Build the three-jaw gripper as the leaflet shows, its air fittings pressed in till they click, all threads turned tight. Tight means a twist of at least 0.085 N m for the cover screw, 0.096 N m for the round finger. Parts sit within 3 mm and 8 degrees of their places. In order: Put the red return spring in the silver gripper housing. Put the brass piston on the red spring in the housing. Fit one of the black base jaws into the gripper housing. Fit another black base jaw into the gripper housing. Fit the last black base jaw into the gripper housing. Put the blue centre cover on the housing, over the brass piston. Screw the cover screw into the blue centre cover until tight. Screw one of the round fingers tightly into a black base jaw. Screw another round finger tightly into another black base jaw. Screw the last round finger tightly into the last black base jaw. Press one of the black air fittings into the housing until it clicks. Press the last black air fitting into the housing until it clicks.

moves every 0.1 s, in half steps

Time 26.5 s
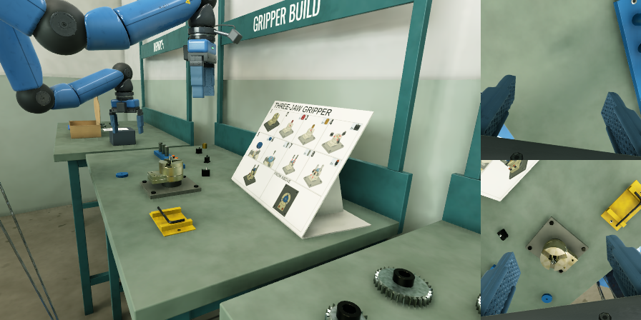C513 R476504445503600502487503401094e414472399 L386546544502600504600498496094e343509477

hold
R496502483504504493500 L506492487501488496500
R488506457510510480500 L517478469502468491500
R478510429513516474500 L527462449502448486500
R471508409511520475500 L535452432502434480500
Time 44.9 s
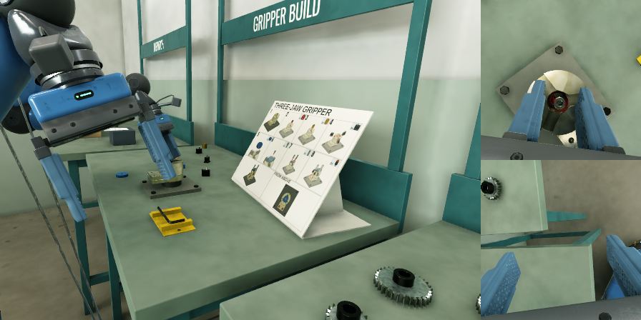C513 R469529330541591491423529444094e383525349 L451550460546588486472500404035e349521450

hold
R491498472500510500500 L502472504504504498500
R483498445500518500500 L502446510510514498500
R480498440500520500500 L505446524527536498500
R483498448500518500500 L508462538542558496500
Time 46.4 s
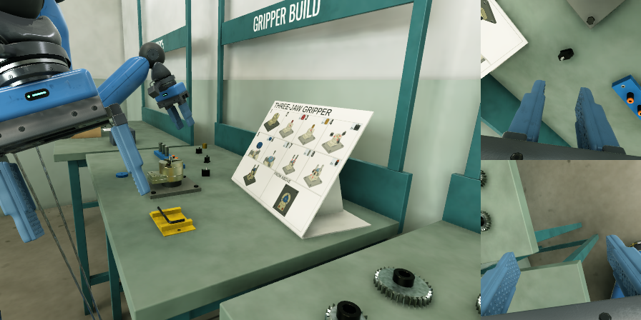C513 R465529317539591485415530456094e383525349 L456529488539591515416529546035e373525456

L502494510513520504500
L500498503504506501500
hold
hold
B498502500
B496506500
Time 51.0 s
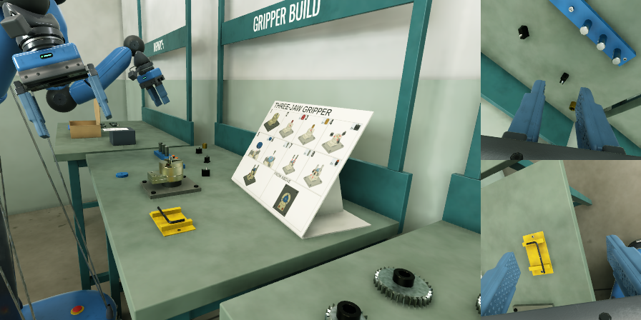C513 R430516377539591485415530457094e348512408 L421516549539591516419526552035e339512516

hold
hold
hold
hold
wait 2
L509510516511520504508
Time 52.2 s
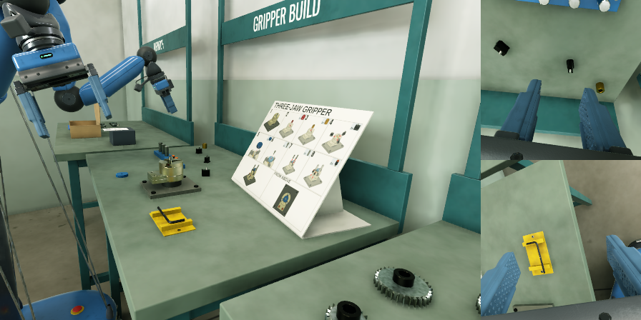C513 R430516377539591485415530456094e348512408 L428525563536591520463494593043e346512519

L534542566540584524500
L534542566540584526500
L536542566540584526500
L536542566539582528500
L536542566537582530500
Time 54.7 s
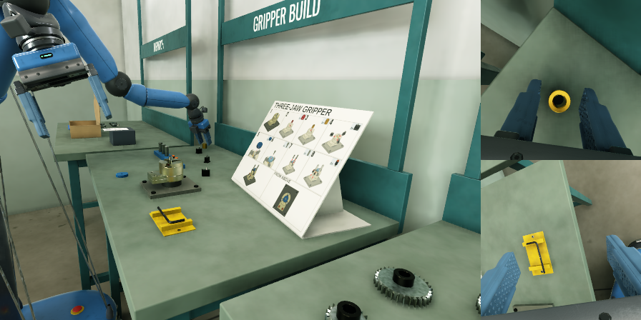C513 R430516377539591485415530457094e348512408 L455567614523589539586500448043e378498545

hold
L500498500500500500493
hold
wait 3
L500500500500500500493
hold
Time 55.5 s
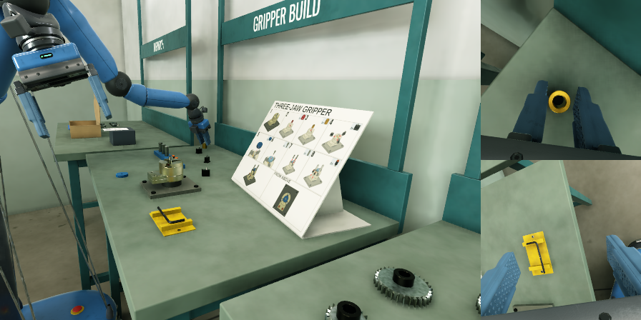C513 R430516377539591485415530457094e348512408 L455567614524589539586500448029e378498545

L500500500500500500493
hold
L500498500500500500493
hold
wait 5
L500498502
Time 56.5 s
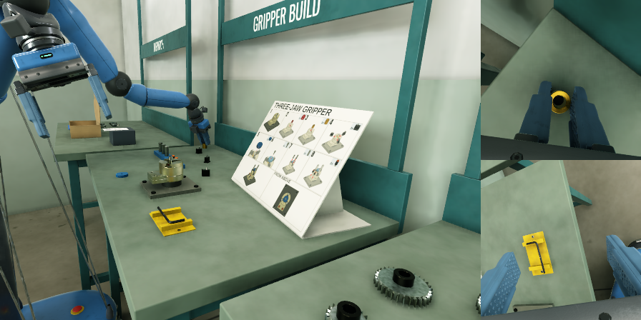C513 R430516377539591485415530457094e348512408 L455567614523589539586500448023e378497545

hold
hold
L498500500
hold
L498494498
L500470488498502500500
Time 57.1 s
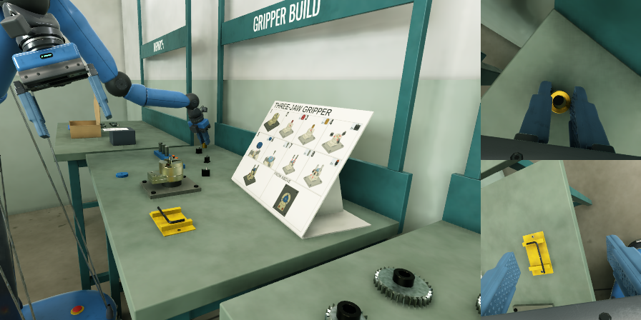C513 R430516377539591485415530457094e348512408 L455566614524589539585500448023e378498545

L499448473498506500500
L498444440498512502500
L498450410497518504500
L498458398497522504500
L497464395497524504500
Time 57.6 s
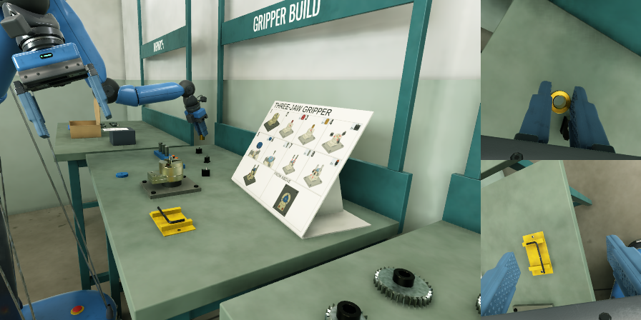C513 R430516376539591485415530457094e348512408 L454552593527590533577500436023e371504535

L497474391497524504500
L498484389497524504500
L498488389497524504500
L498488389497524504500
L498486389498524502500
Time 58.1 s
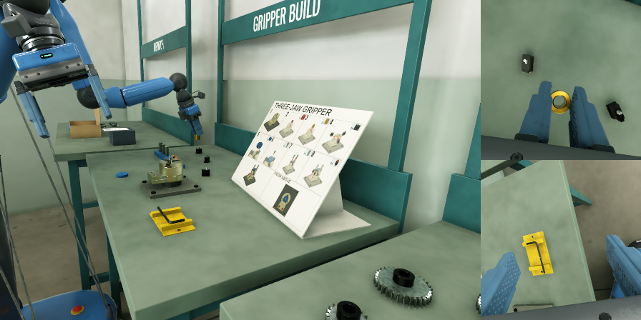C513 R430516377539591485415530457094e348512408 L454547563531592525560501420023e362509524

L498486387496524501500
L498488387496524501500
L498488387498526500500
L498486387498526500500
L498486389498524500500
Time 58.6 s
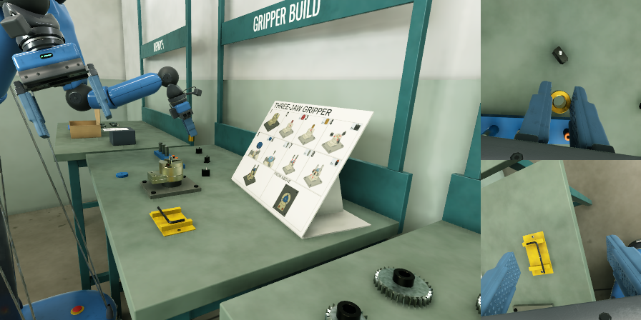C513 R430516377539591485415530457094e348512408 L453544532536592515540500408023e355510517

L498486389498524500500
L498488387498524498500
L498486387498524498500
L498486389498526498500
L500486390498526498500
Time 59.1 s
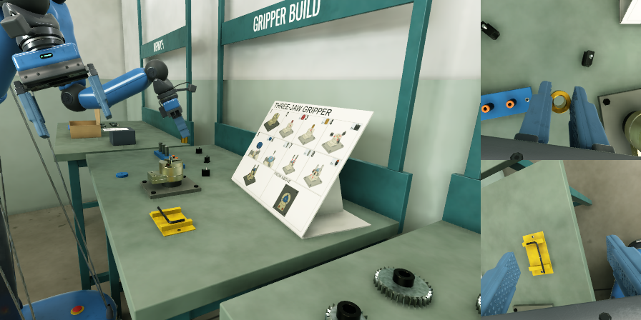C513 R430516377539591485415530457094e348512408 L452540502540591506517499402023e354511513

L498486389501524496500
L498486389501524496500
L498484387499524496500
L498484387499524496500
L497490393501524496500
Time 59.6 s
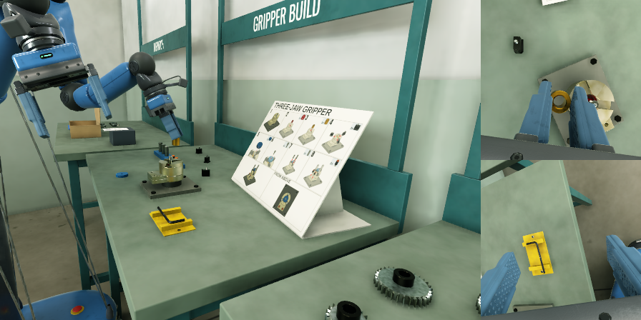C513 R430516377539591485415530457094e348512408 L452536471544590498495500400023e358509507

L499506416501518496500
L499520445499512496500
L499516473498506498500
hold
hold
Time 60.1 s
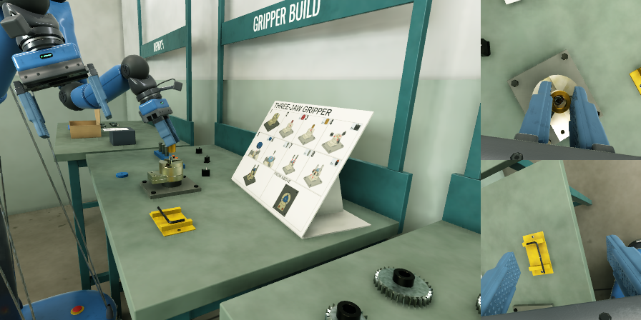C513 R430516377539591485415530457094e348512408 L452539461546589494487500401023e359509504

hold
L500500500
L498504500
L498508500
L498510500
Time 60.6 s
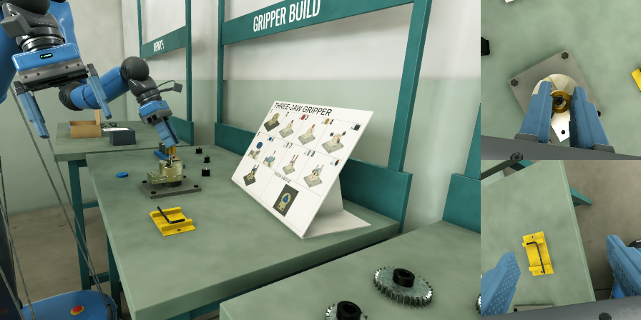C513 R430516376539591485415530457094e348512408 L451540461545589494487500401023e359509504

L498510500
L498510500
L498510500
L500510500
L500510500
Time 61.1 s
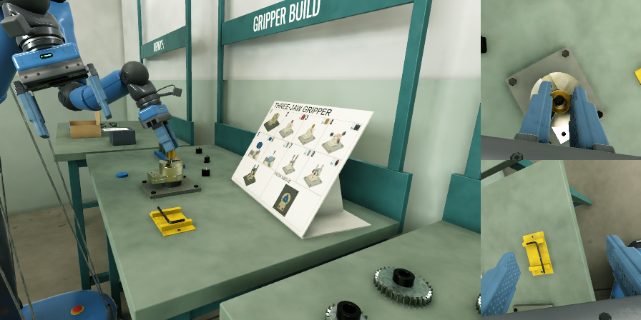C513 R430516376539591485415530457094e348512408 L451543461545589494487500401023e358509504

L500510500
L500508500
L500508502
L500510502
L500512500
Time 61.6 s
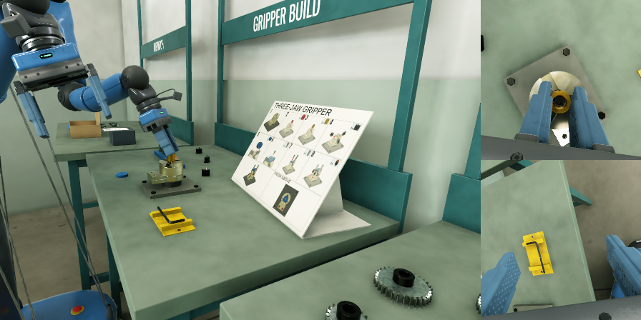C513 R430516376539591485415530457094e348512408 L451546461545589494487500401023e357509505

L500510500
L500510500
L500510500
L500510500
L500510502
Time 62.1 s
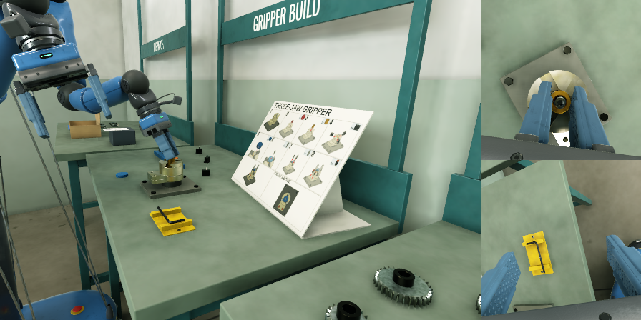C513 R430516377539591485415530457094e348512408 L451549461545589494487500401023e357509505

hold
L500502500500500500513
hold
hold
hold
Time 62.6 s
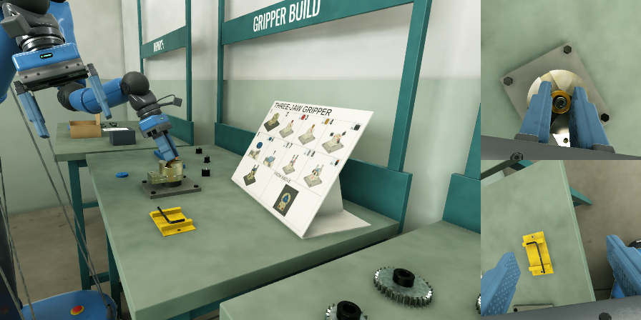C513 R430516377539591485415530457094e348512408 L451550461545589494487500401027e357509505

hold
hold
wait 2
L500472510498494502500
L500450522491482504500
L500466551480456508500
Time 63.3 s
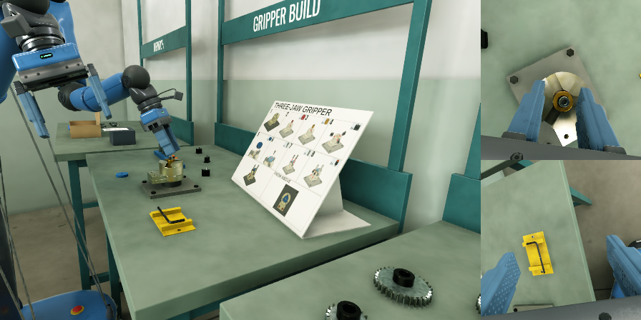C513 R430516376539591485415530457094e348512408 L451544463545589494493497400036e357509505

L500494582469430514500
L501510596464418515500
L501514596466416516500
L501514596469416514500
L501514596471414514500
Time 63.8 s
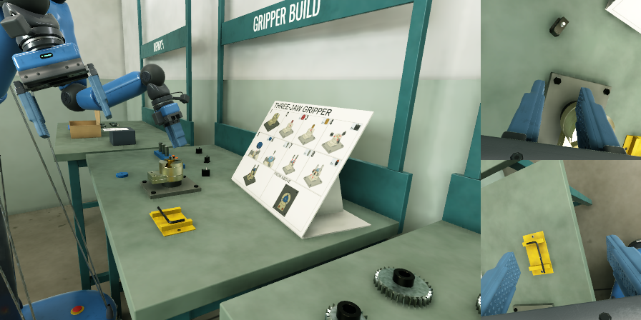C513 R430516377539591485415530456094e348512408 L451546488536593495563472428036e355510511

L499514594471414514500
L501514594473414513500
L501514596477414514500
L501514594477412514500
L499514594479412514500
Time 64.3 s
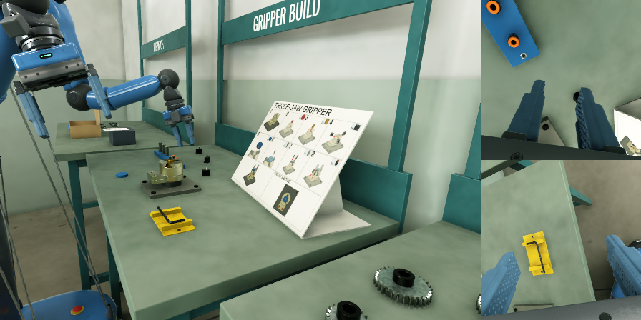C513 R430516376539591485415530457094e348512408 L451550514526596496596474507036e358510516

L499514596481412514500
L501514596483410513500
L499514594483410513500
L501512594485412511500
L501512596487410512500
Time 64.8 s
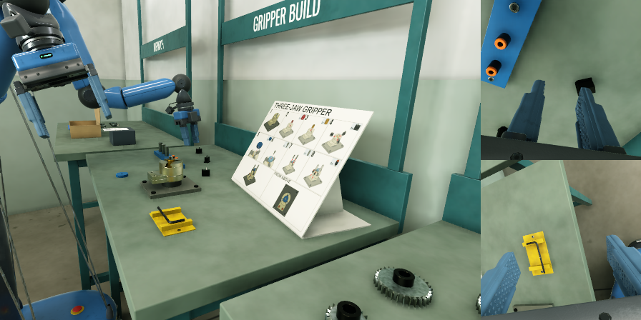C513 R430516376539591485415530457094e348512408 L452554540517599497559492581036e365508522

L499514594489410512500
L499514594491410513500
L501512596493410513500
L501512596496410511500
L499512594498410512500
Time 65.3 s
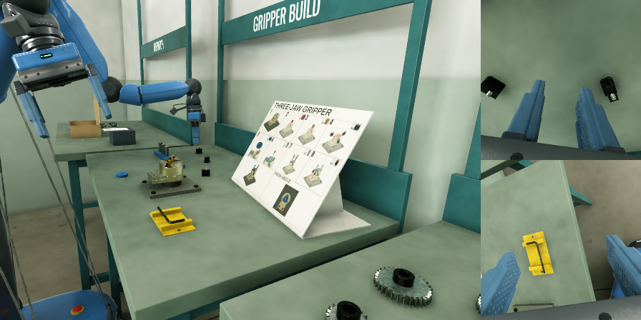C513 R430516377539591485415530457094e348512408 L452558567506600499476503597036e376502533

L499514587500414510500
L501518566501436506500
L500524541501460504500
L498516518502482502500
hold
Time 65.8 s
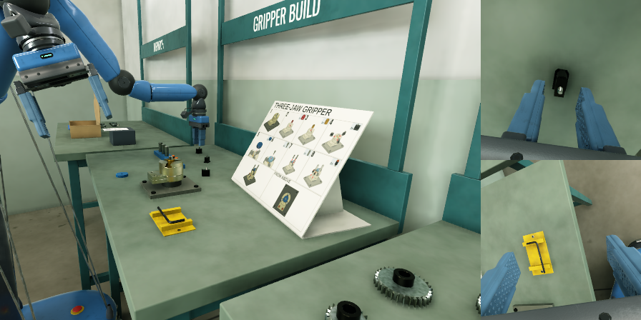C513 R430516377539591485415530456094e348512408 L451563583500600500431500573036e383496542

L500498498500500500500
hold
hold
L500514500
L500528500
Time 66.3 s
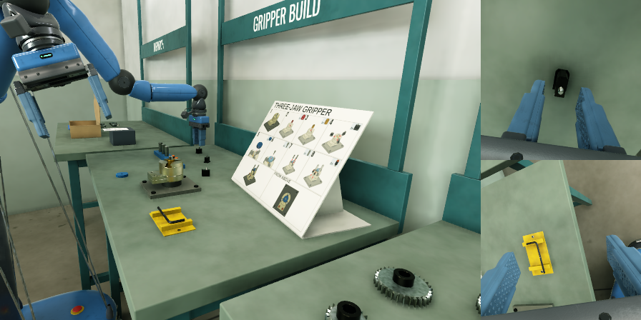C513 R430516377539591485415530457094e348512408 L452564582500600500431500573036e383496542

L500532500
L500528500
L498518500
hold
hold
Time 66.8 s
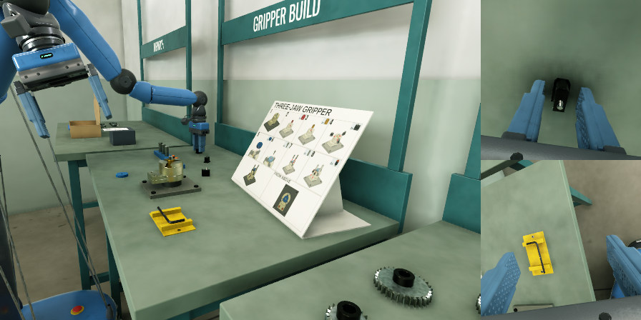C513 R430516377539591485415530457094e348512408 L451570582500600500431500573036e384495542

L500498500500500498464
hold
hold
hold
hold
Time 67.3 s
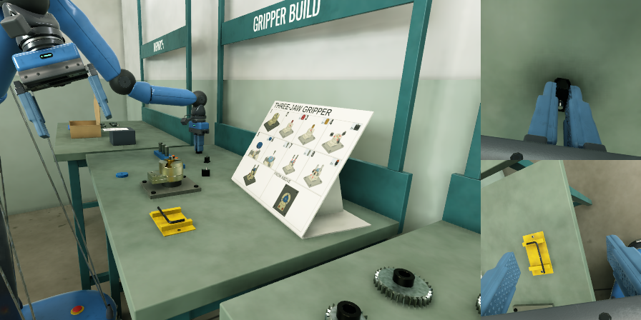C513 R430516377539591485415530457094e348512408 L451570582501600500431500573012e384496542

hold
hold
hold
L501474486500506500500
L500450467500514500500
L499454436500530500500
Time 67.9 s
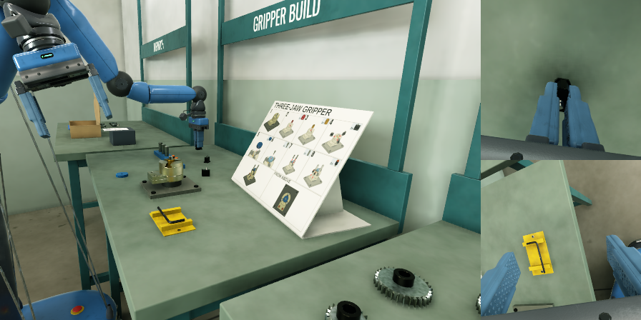C513 R430516377539591485415529456094e348512408 L452563578501600500437500578011e382497540

L496470407500546502500
L497476393500552502500
L497478391500552500500
L497478391498552500500
L497478393498552502500
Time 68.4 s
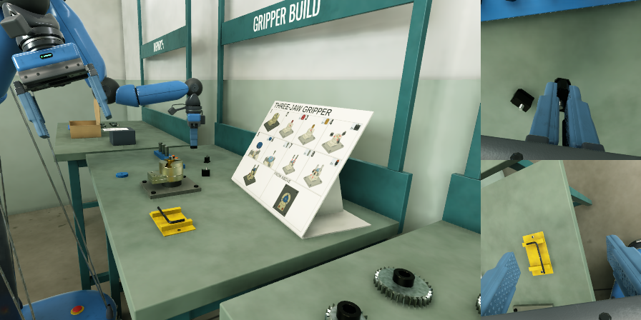C513 R430516376539591485415530457094e348512408 L451557548500600500481500598011e374504527

L499478396500552502500
L499478394500554500500
L499478394498552500500
L497478393498552500500
L499478394500552500500
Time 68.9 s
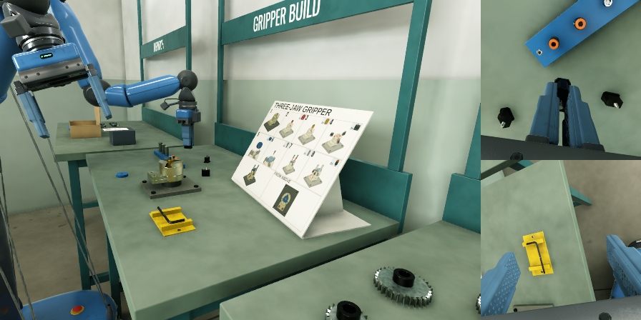C513 R430516376539591485415530457094e348512408 L450551519500600500532500595011e371506517

L499478394500552500500
L499478394498552502500
L499478394498552502500
L499478394500552500500
L497478393500552500500
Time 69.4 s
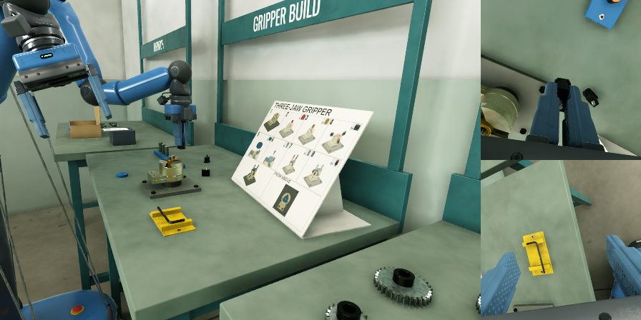C513 R430516377539591485415530457094e348512408 L450545489500600501574500568011e374505508

L499476394498552500500
L499478394498552500500
L497484393498552500500
L497492393500552500500
L499512396500550500500
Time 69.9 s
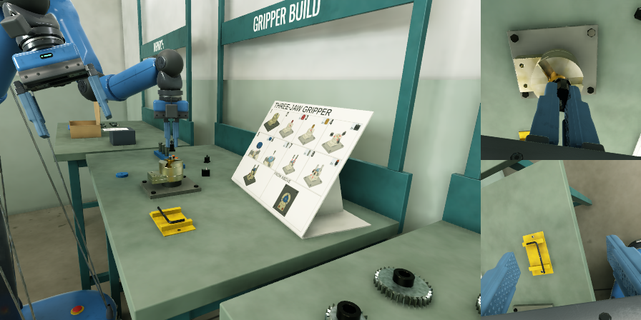C513 R430516377539591485415530457094e348512408 L450541459500600500597500524011e379500496

L499532406498546500500
L499546433498534500500
L500548461498520500500
L499532485
hold
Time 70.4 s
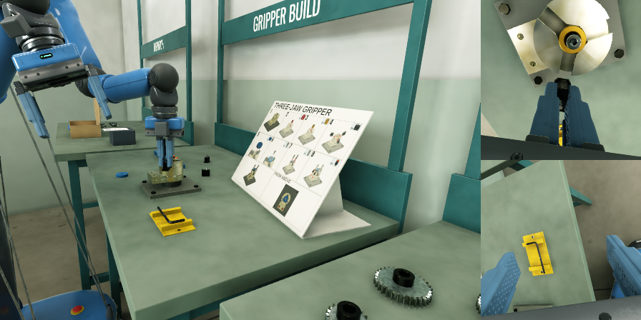C513 R430516376539591485415530457094e348512408 L449551446500600500600500501011e382497489

L500500502
L500500502500500500500
hold
L501498504
L500498508
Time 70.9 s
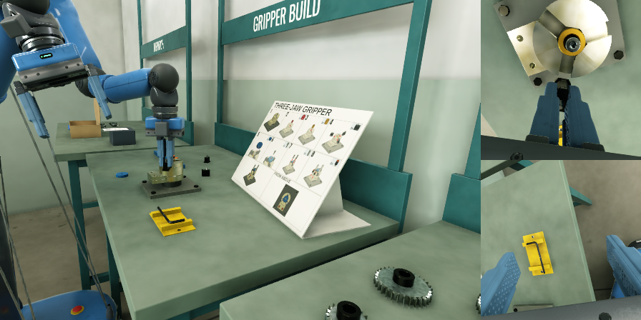C513 R430516376539591485415530457094e348512408 L450551447500600500600500501011e382497489

L500500510
L500500512
L500498512
L498498510
L498500508
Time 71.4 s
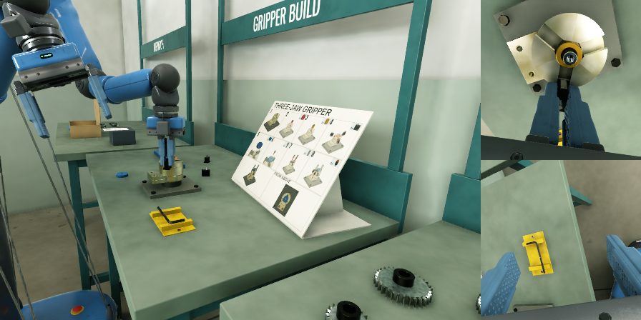C513 R430516377539591485415530457094e348512408 L449551450500600499600500502011e381498491

L500500510
L500500510
L500500510
L500500510
L500500510
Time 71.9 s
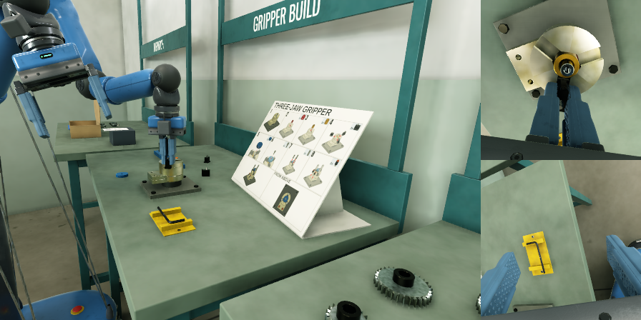C513 R430516377539591485415530457094e348512408 L449551453500600500600500501011e380498492

L500500510
L500500510
hold
L500500502500500500513
hold
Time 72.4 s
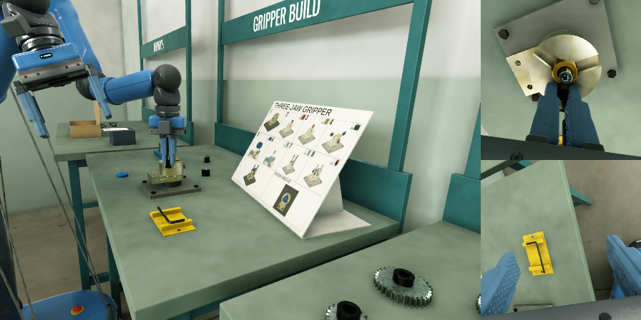C513 R430516376539591485415530457094e348512408 L449551454500600499600500502011e380499493

hold
hold
hold
hold
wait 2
L502472511500502500500
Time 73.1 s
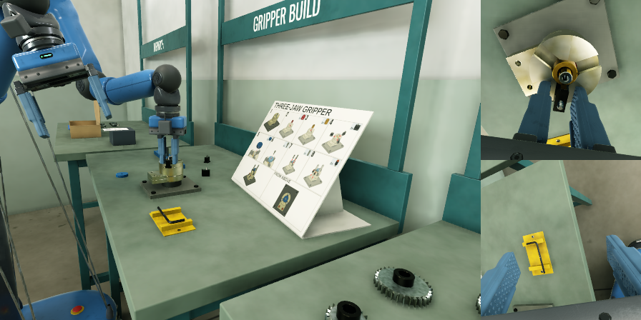C513 R430516376539591485415530457094e348512408 L449551454500600500600500501024e380499493

L505450527500504500510
L512460562500506500500
L516486591500508500500
L520506604500510500500
L519518606502512500500
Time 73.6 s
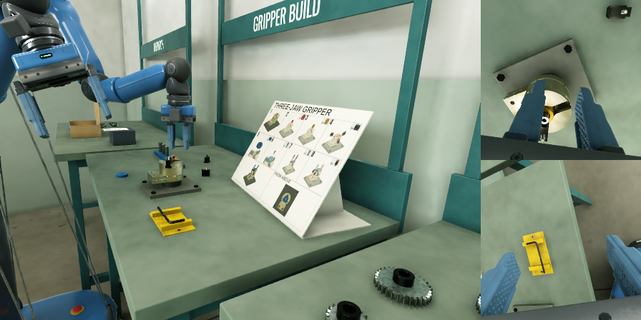C513 R430516377539591485415530456094e348512408 L453545476500600499600500494034e379501501

L520520604502512500500
L520522602500510500500
L520522602500510498500
L518522604502510498500
L518522604502510500500
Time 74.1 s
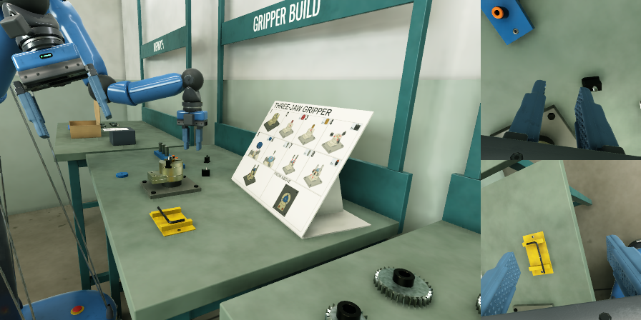C513 R430516376539591485415530457094e348512408 L459552504500600500599500484034e379502511

L520522604500510500500
L522522604500510498500
L520522602502512498500
L520520602502512500500
L519522598500510500500
